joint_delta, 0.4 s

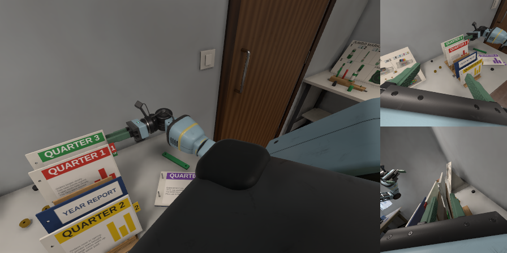R joints 51 29 -11 61 -61 76 -66, 601 -256 210, 33 94 0, 89 -31 -32, 30. L joints 56 56 -19 135 -104 66 -6, 446 185 383, 60 -64 -48, -80 -52 -29, 110. Torso joints 485. Base. Head -53 38. Camera 108 -68 620, 48 -62 -62, -79 -61 0

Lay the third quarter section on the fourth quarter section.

R507479485505488475505500 L501500500500500500501500
